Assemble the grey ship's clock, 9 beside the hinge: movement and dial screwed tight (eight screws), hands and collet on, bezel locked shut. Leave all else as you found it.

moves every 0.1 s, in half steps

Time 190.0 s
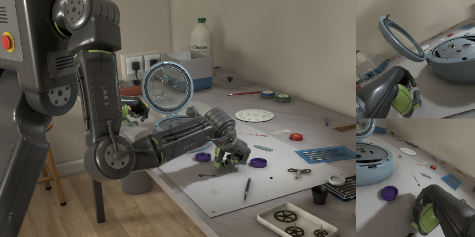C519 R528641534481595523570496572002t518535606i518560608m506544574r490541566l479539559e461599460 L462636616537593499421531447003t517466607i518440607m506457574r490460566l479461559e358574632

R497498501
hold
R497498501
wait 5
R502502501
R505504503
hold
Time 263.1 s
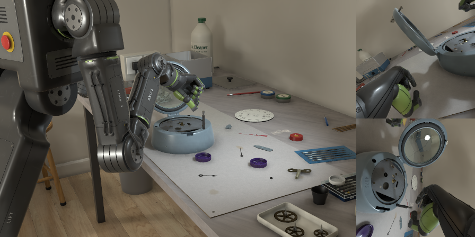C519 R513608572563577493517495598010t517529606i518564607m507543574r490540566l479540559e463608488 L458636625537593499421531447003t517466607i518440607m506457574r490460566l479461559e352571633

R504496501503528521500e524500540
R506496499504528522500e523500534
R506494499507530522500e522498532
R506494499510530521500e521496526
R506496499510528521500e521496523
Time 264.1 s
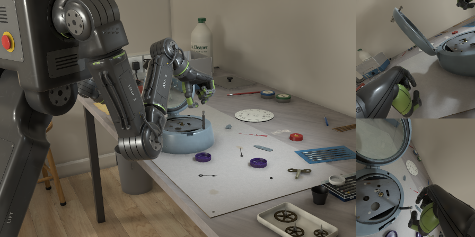C519 R514608572521597487567495574010t517529606i518564607m507543574r490540566l479540559e473606500 L458636625537593499421531447003t517466607i518440607m506457574r490460566l479461559e352571633

R504496498515528517500e514496504
R504496498515530517500e511496505
R504498498515530517500
R504498498515528517500e499500509
R502498497513526516500e507498500
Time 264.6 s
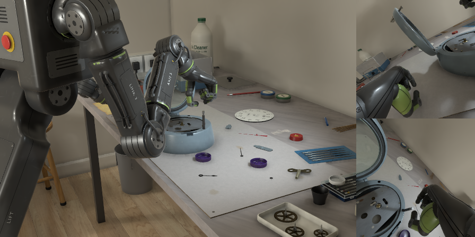C519 R515608573503600498585499553010t517529606i518564607m507543574r490540566l479540559e475606502 L458636625537593499421531447003t517466607i518440607m506457574r490460566l479461559e352571633

R502496497509518508500
hold
R498498499502500501500
hold
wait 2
R501500498
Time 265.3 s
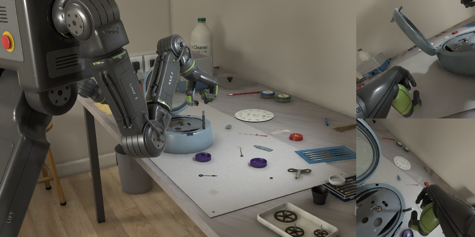C519 R515608573500600501588500548010t517529606i518564607m507543574r490540566l479540559e475605502 L458636625537593499421531447003t517466607i518440607m506457574r490460566l479461559e352571633

Re499488490 L499500497e503494495
Re494478484 Le504490491
R498498499e489474483 L500498500e504488491
Re492480487 L500498500e503490492
R498498499 Le501492496
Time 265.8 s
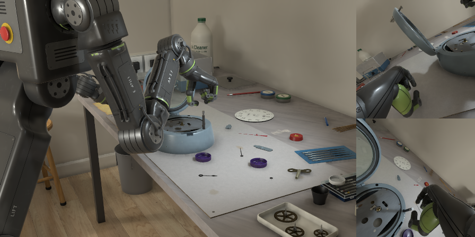C519 R515608573500600501588500548010t517529606i518564607m507543574r490540566l479540559e474601499 L458636625537593499421531447003t517466607i518440607m506457574r490460566l479461559e353568631

R498498496
hold
hold
hold
Ri500501501
Rt500498504i499504506m499500504
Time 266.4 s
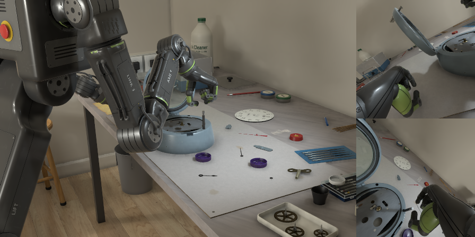C519 R515608573500600501588500548011t517529606i518565608m507543574r490540566l479540559e473600498 L458636625537593499421531447003t517466607i518440607m506457574r490460566l479461559e353568631

Rt501488513i500515515m499503520
Rt500474518i501530516m498522541
Rt499469513i504532509m499547545
Rt498473504i506523501m500550528
Rt498486498i505510498m502539508 L498498499
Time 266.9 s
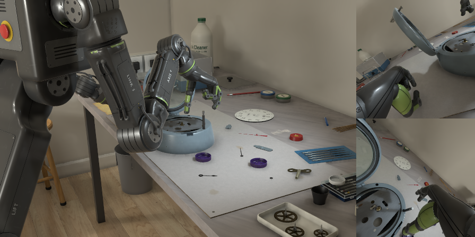C519 R515608573500600501588500548091t516493624i522605625m505591626r490540566l479540559e473600498 L458636625537593499421531447003t517466607i518440607m506457574r490460566l479461559e353568631

Rt498493498i503503499m502521500
Rm501510499
hold
hold
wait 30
R502508504t500512501i500492500m500491500
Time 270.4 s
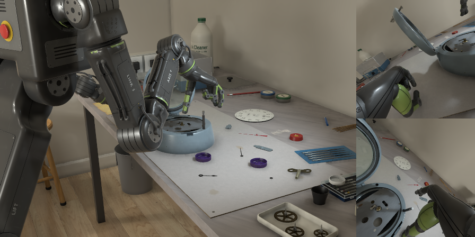C519 R515608573500600501588500548096t515488623i524604625m506606625r490540566l479540559e473600498 L458636625537593499421531447003t517466607i518440607m506457574r490460566l479461559e353568631

R504518508498500499500t500516501i500489500m500488500
R501520506t500514501i500489500m500488500
R499518502t500512500i500489500m500488500
R498518499t500513500i500488500m500488500
R499520497t500512500i500489500m500488500
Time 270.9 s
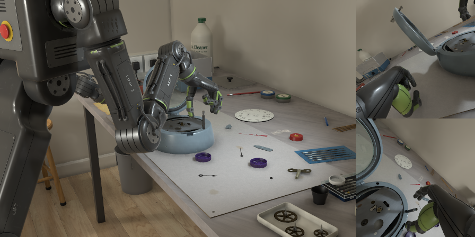C519 R516613574500600500588500548061t515510625i523585626m506587625r490540566l479540559e472600498 L458636625537593499421531447003t517466607i518440607m506457574r490460566l479461559e353568631

R499518497t500511500i500489500m500488500
R499518497t500509500i500488500m500488500
R501518498t500509500i500488500m500488500
R499518497t500510500i500494500m500489500
R499518497t500503500i500494500m500495500
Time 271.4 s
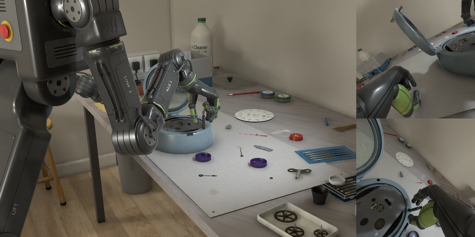C519 R516619574500600500588500548027t515526625i523568626m506568625r490540566l479540559e470601495 L458636625537593499421531447003t517466607i518440607m506457574r490460566l479461559e353568631

R498516499t500504500m500496500
R498510499t501509498i500494499m500496499
Rt500503500i500499500m500498500
hold
hold
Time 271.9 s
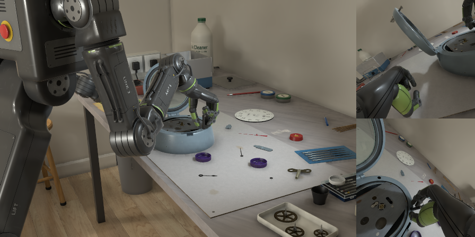C519 R516621574500600500588500548018t515530625i524564626m506563625r490540566l479540559e470601494 L458636625537593499421531447003t517466607i518440607m506457574r490460566l479461559e353568631

hold
Rt500499500
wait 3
Rt500506500i500494500m500495500
hold
Rt500506500i500494500m500495500
Rt500505500i500494500m500495500
Rt500505500i500494500m500495500
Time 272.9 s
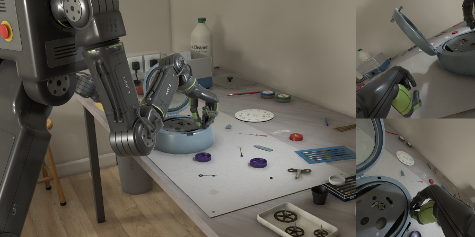C519 R516621574500600500588500548005t515537625i524556626m506557625r490540566l479540559e470601494 L458636625537593499421531447003t517466607i518440607m506457574r490460566l479461559e353568631

Rt500505500i500494500m500495500
Rt500505498i499497498m500498498
Rt501514494i498494497m499493496r500500498l500500498
Rt502523489i498491495m499489493r500500497
Rt501522490i498491496m499488494r500500497l501500497
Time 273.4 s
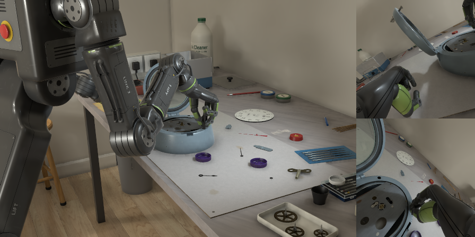C519 R516621574500600500588500548000t517543623i523549624m506555625r490540564l479540558e470601494 L458636625537593499421531447003t517466607i518440607m506457574r490460566l479461559e353568631

Rt501520490r500500497
Rr500500497l501500498
Rr500500497l500500498
Rt502519491r500500497l500500498
Ri497489495l500500498
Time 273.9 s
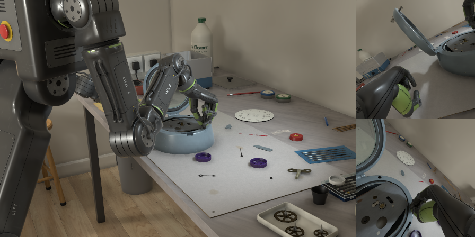C519 R515621574500600500588500548000t516545622i523551625m505548622r491540559l479540554e469601494 L458636625537593499421531447003t517466607i518440607m506457574r490460566l479461559e353568631

Rr500501498l500501498
Rl500501498
R503496499t502516493i498491496m500497498l500500499
R504496498t500504498i499500499m501504501r500499502l501499502
Rt499489501i501510500m501513502r499499506l500499504
R504494498t499484502i502513501m501515503
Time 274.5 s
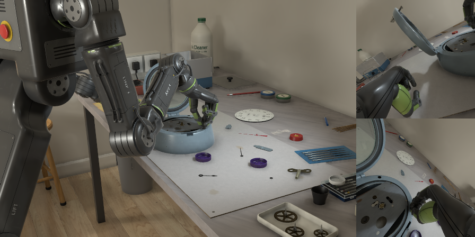C519 R515621574500600500588500548000t516540623i524556624m506555623r490539562l479539555e470601494 L458636625537593499421531447003t517466607i518440607m506457574r490460566l479461559e353568631

R503492499t499483502i501513501m501515503r500500504
Rt500492501l500500502
Ri499502500m500502500r500500502
Ri499500500m500499500l500500502
hold
R499498497t500499501i500501501m500498500r500501501
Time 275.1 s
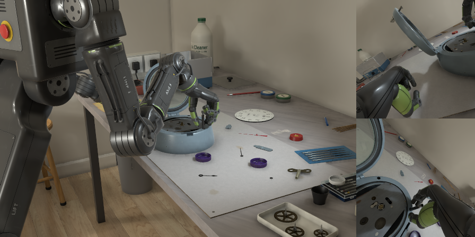C519 R516621574500600500588500548022t515528624i524565625m506565625r490540565l478539558e470601495 L458636625537593499421531447003t517466607i518440607m506457574r490460566l479461559e353568631

Rt499491502i499512503m499493496
Rt499477502i497526502m499480476l501500501
Rt500467499i496533498m500479459
Rt500470497i493527496m501489460
Ri494515496m501499476
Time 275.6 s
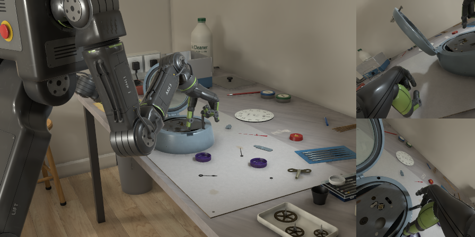C519 R516621574500600500588500548066t515492624i518604625m506543580r490540566l479539559e470601494 L458636625537593499421531447003t517466607i518440607m506457574r490460566l479461559e353568631

Rt500492498i496505498
Rm500501497
hold
Rt501511501i500489501m500500499
Rt500511501i500483499
Rt500513500i500485495
